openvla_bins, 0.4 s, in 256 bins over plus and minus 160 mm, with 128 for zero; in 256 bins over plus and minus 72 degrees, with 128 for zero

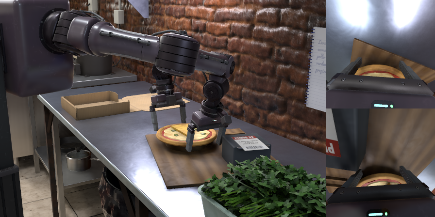R 136 118 1319, -12 87 48, -88 13 -46, 110. L 27 64 1511, 13 99 4, 87 -13 47, 110. Base. Camera 519, -1 -96 -27

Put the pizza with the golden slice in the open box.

125 137 136 128 128 128 254 130 140 126 128 128 128 255 128 128 128
